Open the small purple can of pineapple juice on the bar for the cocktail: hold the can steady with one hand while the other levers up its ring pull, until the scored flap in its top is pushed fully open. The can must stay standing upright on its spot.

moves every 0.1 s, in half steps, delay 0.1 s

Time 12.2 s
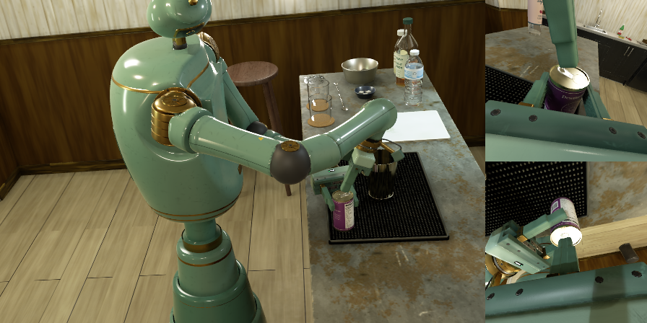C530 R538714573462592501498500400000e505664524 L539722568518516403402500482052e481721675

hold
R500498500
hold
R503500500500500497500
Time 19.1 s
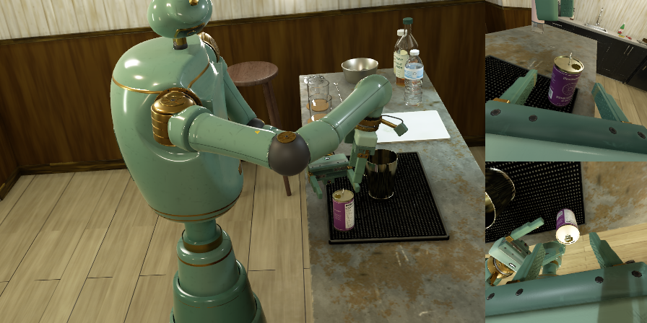C530 R545697572479598500498500400072e504654522 L536718584519517403402500481090e478723691

R508436499 L487454559500502500500e493498549
R507452501 L491464542
R504474498 L495480522
hold
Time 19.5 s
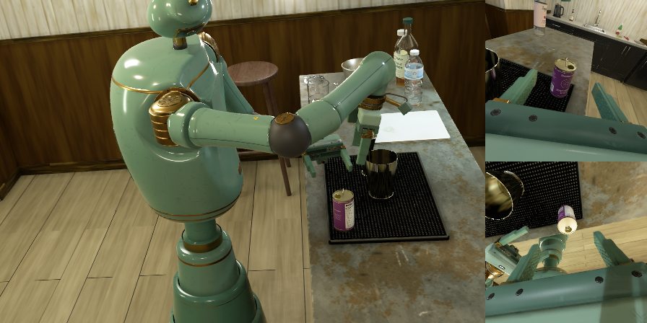C530 R547687572479598500498500400085e505647524 L534710594518518403402500482090e477722698

hold
hold
R499500502
hold
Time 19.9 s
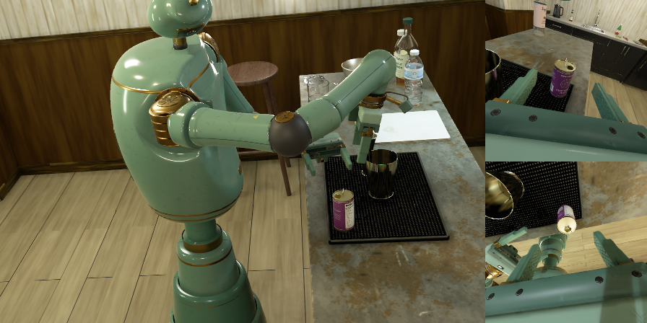C530 R547687572479598500498500400085e505647524 L534710594518517403402500482090e477722698

R497498503
R496498502
hold
hold
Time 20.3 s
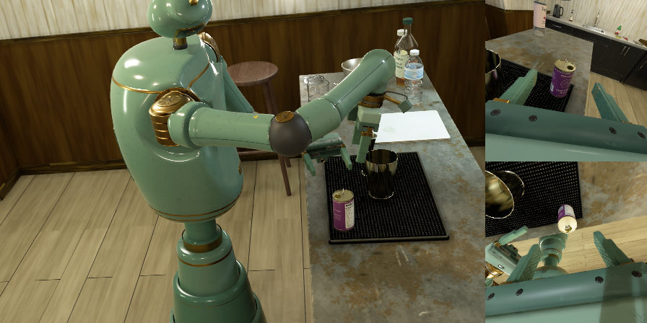C530 R547687572479598500498500400085e505647524 L534710594518517403402500482090e477722698

R499500502
hold
hold
hold
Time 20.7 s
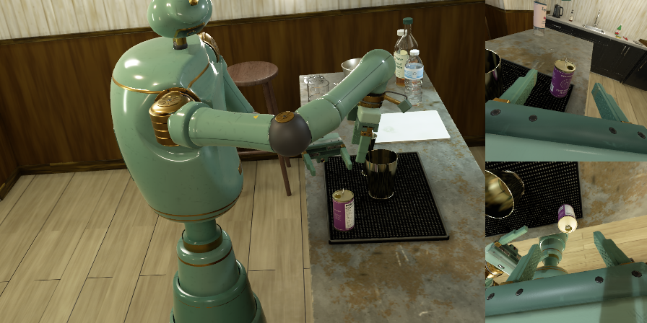C530 R547687573479598500498500400085e505647524 L534710594518517403402500482090e477722698

hold
hold
hold
hold
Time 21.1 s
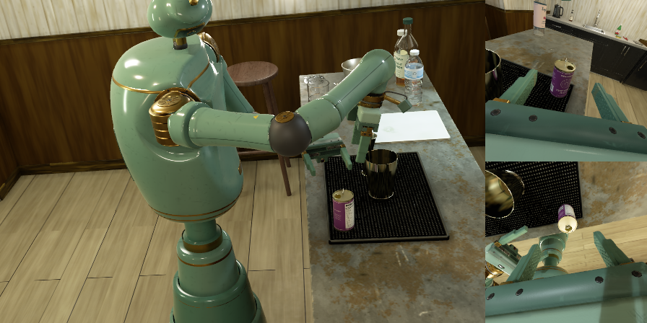C530 R547687573479598500498500400085e505647524 L534710594518517403402500482090e477722698

hold
hold
hold
hold
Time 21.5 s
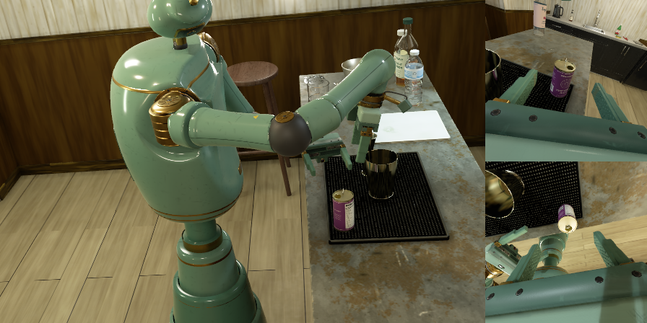C530 R547687573479598500498500400085e505647524 L534710594518517403402500482090e477722698

hold
hold
hold
hold
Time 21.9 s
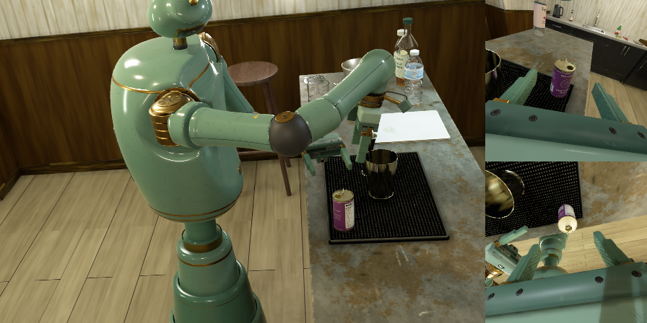C530 R547687573479598500498500400085e505647524 L534710594518517403402500482090e477722698

done
